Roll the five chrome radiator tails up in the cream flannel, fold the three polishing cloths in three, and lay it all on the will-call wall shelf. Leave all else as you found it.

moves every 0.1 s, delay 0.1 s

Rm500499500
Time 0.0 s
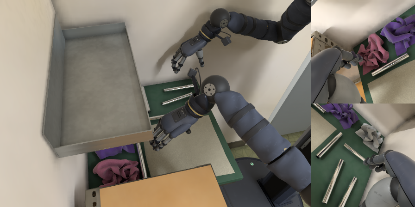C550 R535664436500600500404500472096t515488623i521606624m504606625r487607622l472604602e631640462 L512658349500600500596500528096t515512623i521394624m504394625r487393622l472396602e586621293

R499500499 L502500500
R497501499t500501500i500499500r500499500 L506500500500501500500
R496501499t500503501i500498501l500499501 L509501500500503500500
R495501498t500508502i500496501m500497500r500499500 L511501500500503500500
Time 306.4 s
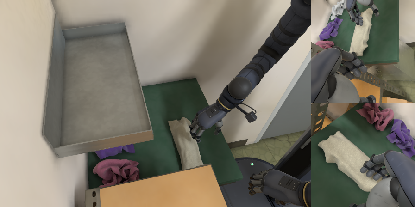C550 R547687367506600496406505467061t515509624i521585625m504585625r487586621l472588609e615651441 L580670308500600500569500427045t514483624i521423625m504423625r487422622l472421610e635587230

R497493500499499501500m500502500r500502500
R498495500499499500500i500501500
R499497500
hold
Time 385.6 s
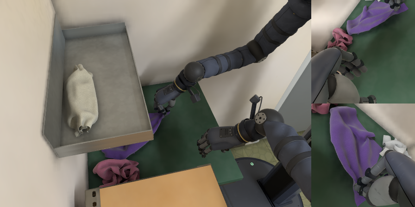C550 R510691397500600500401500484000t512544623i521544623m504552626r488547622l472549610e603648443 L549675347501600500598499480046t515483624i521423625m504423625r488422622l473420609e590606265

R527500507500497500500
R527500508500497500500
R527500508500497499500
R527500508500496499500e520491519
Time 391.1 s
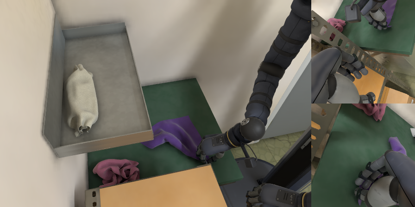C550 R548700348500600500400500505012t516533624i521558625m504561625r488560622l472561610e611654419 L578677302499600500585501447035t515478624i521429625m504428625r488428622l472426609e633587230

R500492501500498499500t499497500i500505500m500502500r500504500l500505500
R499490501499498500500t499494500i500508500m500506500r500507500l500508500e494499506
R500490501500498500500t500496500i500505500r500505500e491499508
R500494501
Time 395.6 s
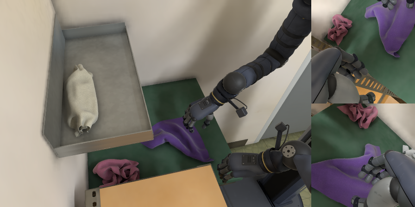C550 R540685375500600499403499474034t515523625i521571625m504571625r488572622l473574610e620652437 L562682329500600500596500474035t515478624i521429625m504428625r488428622l472426609e607607248

R497502510501498500500 L495504510500496499500
R496502513500498500500 L494504512500495500500r500501500e490508513
R495503516500498500500 L493505515500495500500t500496500i500503500m500501500e488509516
R495503518500497500500i500499500m500499500r500499500l500499500 L492506517500494500500t500499500i500501500r500501500l500501500e488512519
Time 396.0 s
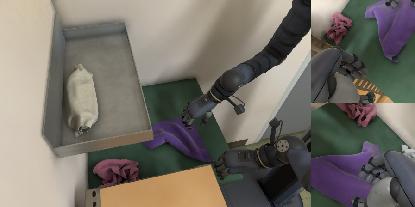C550 R538686379500600500404500472034t515523625i521571625m504571625r488572622l473574610e619651441 L561683333501600500598499479034t515478624i521429625m504429625r488428622l472427609e604610253

R495503519500497500500 L492507518500494500500t500497500i500502500m500501500r500501500e490513520
R494503519500497500500 L492507518500494500500t500501500i500499500e491513521
R494504518500497500500t500501500 L492508517500494501500e491512520
R495505517500497500500 L492510516500495501500t499501500i501500500
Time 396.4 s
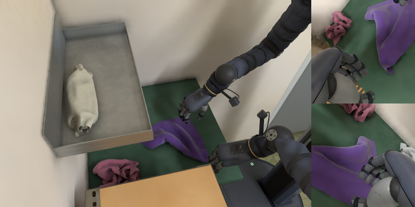C550 R536688387500600500405500467033t515523625i521570625m504570625r488571622l472573610e618648449 L557686340501600500599499488030t516475624i520431625m504430625r488429621l472427609e599615261

R496509515 L492512514500496500500
R497513513500498500500 L493514512500496500500
R498515512 L493515512500496500500
R498515511500498500500 L493515511500497500500
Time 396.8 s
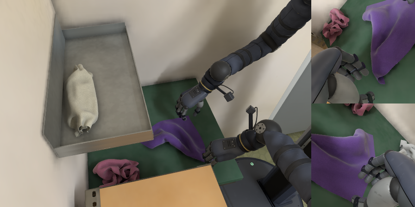C550 R534692394500600500407500464032t515524624i521570625m504570625r488571622l472573610e618645455 L553692347501600500600499495031t515476624i521431625m504430625r488429621l472427609e597620270

R498515507 L496515508500498500500
R499514504 L498514504
R500511501 L500511501
R501508500 L500508499
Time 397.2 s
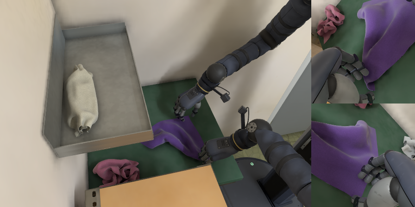C550 R533698397500600500407500462032t515524624i521570625m504570625r488571622l472573610e618644457 L551698351501600500600499498031t515476624i521431625m504430625r488429621l472427609e597625276

hold
Le498498501
L500500501
hold
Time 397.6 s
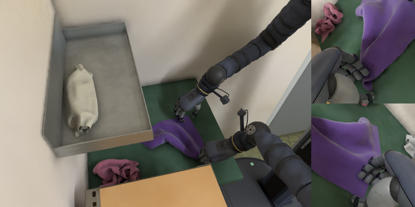C550 R533700397500600500407500462032t515524624i521570625m504570625r488571622l472573610e618644456 L551701350501600500600499498031t515476624i521431625m504430625r488429621l472427609e597625276

hold
hold
R500499499
R500499499
hold
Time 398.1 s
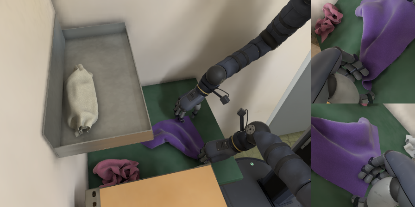C550 R533700397500600500407500462032t515524624i521570625m504570625r488571622l472573610e618644456 L551701351501600500600499498031t515476624i521431625m504430625r488429621l472427609e597625276

hold
L501501500
R500501500 L501502500
R500502500 L500504500
R500502499 L500504500
L501504499
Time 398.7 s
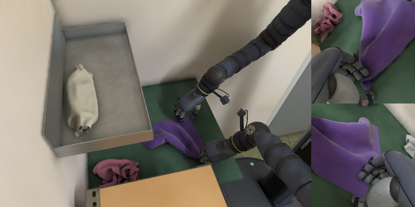C550 R533701397500600500407500462032t515524624i521570625m504570625r488571622l472573610e618644456 L551701351501600500600499498031t515476624i521431625m504430625r488429621l472427609e597625277

R500501500 L501504499i500499500
R500502501
R500502500 Li499498500
R500501500 Li499498501
